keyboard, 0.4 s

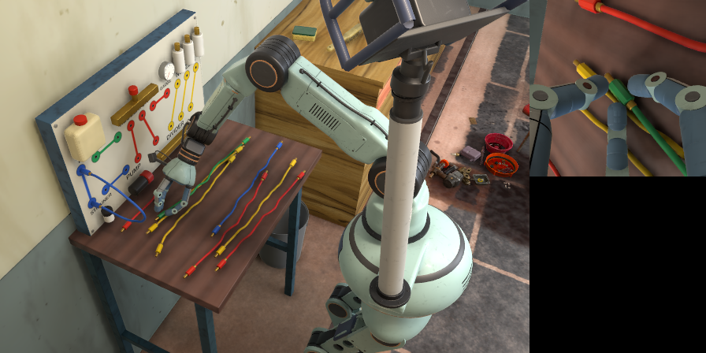R -282 1083 985, -46 71 -54, 46 71 54, 20, tips 0 -18 146, 16 9 147, -16 9 147. Base. Camera 1948, 0 70 72, 100 -1 0

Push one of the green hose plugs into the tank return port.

> a7 f7 w14 x1
